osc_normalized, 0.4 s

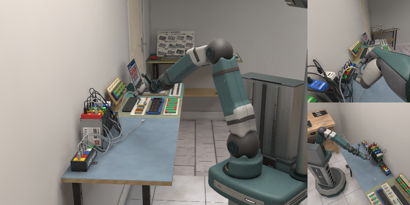R 41 -655 208, 48 -66 -58, -77 -63 8, 0, tips 18 39 106, 19 53 108, 7 44 66. Base. Camera 1084 701 681, -63 -72 -29, -75 66 -2

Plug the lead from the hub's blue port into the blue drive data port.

[0.220, -0.042, 0.139, -0.158, -0.415, -0.076, 1.00, 0.000, 0.000, 0.000, 0.000, 0.000, 0.000, 0.000, 0.000, 0.000, 0.000, 0.000, 0.000]
